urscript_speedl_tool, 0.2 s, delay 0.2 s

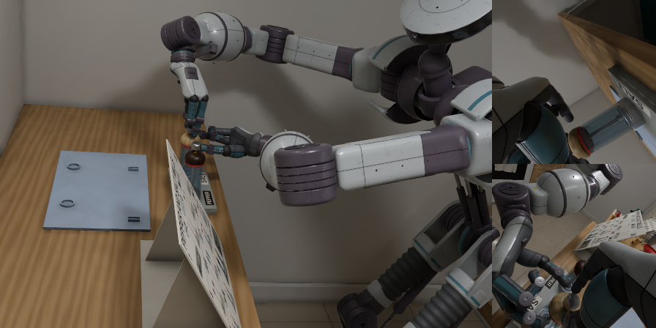R -65 632 1580, -1 100 0, 34 0 -94, 19, tips 21 31 153, 23 85 155, 8 54 93. L -33 675 1586, -98 0 -19, 19 -1 -98, 45, tips 21 -13 153, 21 -103 155, 8 -55 93. Base. Camera 809, 6 42 91, 99 -13 0

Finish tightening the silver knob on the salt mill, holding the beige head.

speedl(in_tool([0.000, 0.000, 0.000, 0.00, 0.00, 0.00]), a=5) # right
rq_move(215) # right
set_thumb([0.000, 0.000, 0.000]) # right
set_index([0.000, 0.000, 0.000]) # right
set_middle([0.000, 0.000, 0.000]) # right
speedl(in_tool([0.000, 0.001, 0.041, 0.00, 0.00, 0.00]), a=5) # left
rq_move(188) # left
set_thumb([0.003, -0.024, -0.002]) # left
set_index([0.002, 0.020, -0.002]) # left
set_middle([-0.001, 0.000, -0.008]) # left
set_base([0.000, 0.000, 0.00])
